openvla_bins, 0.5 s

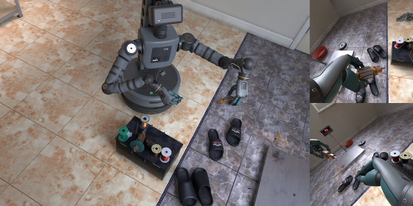R 147 -26 1550, 80 12 59, 22 86 -47, 0, tips 16 44 125, 25 49 125, 7 48 126, -10 43 56, -22 42 51. L 425 -22 1490, -33 50 80, -12 -86 49, 35, tips 15 -22 124, 24 -72 125, 5 -70 125, -10 -43 56, -22 -42 51. Camera 1595, 11 -62 -78

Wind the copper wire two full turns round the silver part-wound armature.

125 131 114 81 105 153 0 128 128 128 128 128 128 128 128 128 128 128 128 128 128 128 136 136 127 148 131 132 52 128 128 128 128 128 128 128 128 128 128 128 128 128 128 128
